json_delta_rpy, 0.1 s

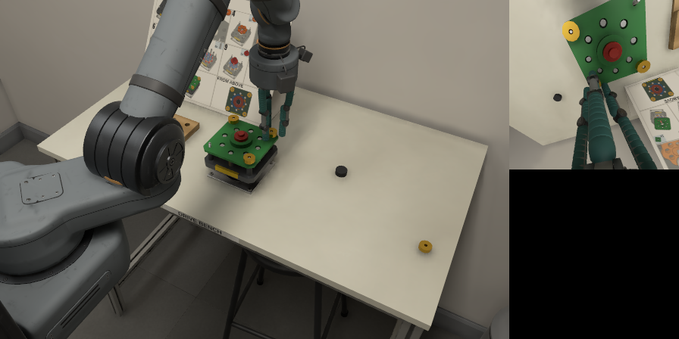R 605 -81 109, 0 -1 -100, -36 93 -1, 31. Base. Camera -147 -461 781, 63 36 -69, 49 -87 0

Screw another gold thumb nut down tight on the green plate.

{"arm": {"rotation": {"roll": -0.1, "pitch": 0.0, "yaw": 12.5}}}
